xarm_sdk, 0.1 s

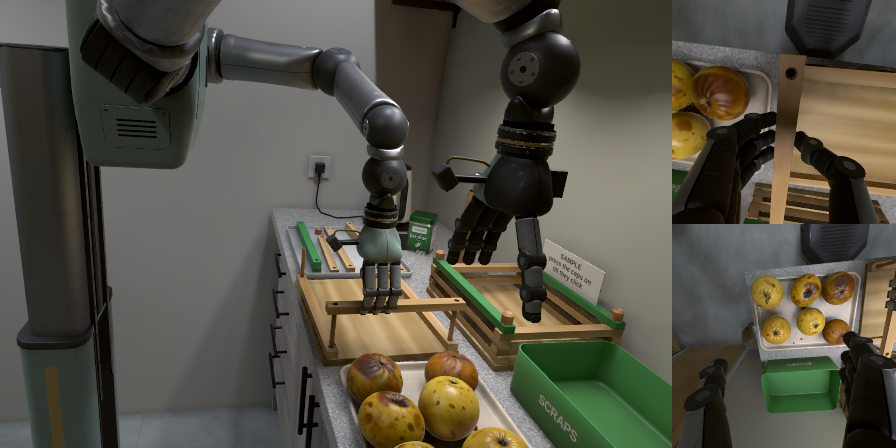R 505 -455 301, 0 0 -100, 0 100 0, 126, tips 0 -75 145, 23 74 147, 0 74 147, -23 74 147. L 449 -170 121, 1 -7 -100, -5 100 -7, 16, tips 0 18 145, 23 -15 146, 0 -15 147, -23 -15 147. Base. Camera 198 -934 521, 21 93 -31, 98 -19 8
right.set_servo_cartesian([504.9, -454.5, 301.5, 179.9, -0.1, 180.0])
right.set_gripper_position(850)
right.move_thumb(0.0, -75.3, 145.1)
right.move_index(23.0, 73.7, 146.7)
right.move_middle(0.0, 73.7, 146.7)
right.move_ring(-23.0, 73.7, 146.7)
left.set_servo_cartesian([448.9, -169.9, 121.1, -176.0, 0.1, -177.0])
left.set_gripper_position(107)
left.move_thumb(0.0, 18.3, 144.6)
left.move_index(23.0, -15.2, 146.4)
left.move_middle(0.0, -15.2, 146.9)
left.move_ring(-23.0, -15.4, 146.6)
base.move(0.0, 0.0, 0.0)

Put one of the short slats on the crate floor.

right.set_servo_cartesian([504.8, -454.1, 301.6, 180.0, -0.1, 180.0])
right.move_index(23.0, 73.6, 146.8)
right.move_middle(0.0, 73.6, 146.8)
right.move_ring(-23.0, 73.6, 146.8)
left.set_servo_cartesian([449.0, -170.2, 118.6, -176.0, 0.2, -177.0])
left.set_gripper_position(9)
left.move_thumb(0.0, -6.7, 132.6)
left.move_index(23.0, -0.2, 140.4)
left.move_middle(0.0, 0.9, 140.9)
left.move_ring(-23.0, -0.6, 140.7)
